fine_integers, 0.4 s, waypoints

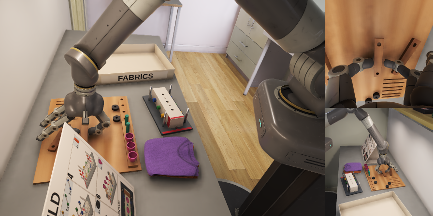R 674 104 20, 9 4 -100, 89 45 10, 24, tips 0 -25 158, 30 124 157, 0 23 160, -30 124 157. Camera 367 574 588, 10 -77 -62, -96 -23 14
67447,10416,1962,16173,26279,1301,2408,0,-2481,15778,3034,12398,15710,0,2257,16015,-3034,12425,15677

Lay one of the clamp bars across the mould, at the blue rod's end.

67482,10458,1880,16169,26279,1301,0,0,-1761,15779,3034,12442,15733,0,1399,16019,-3034,12496,15676
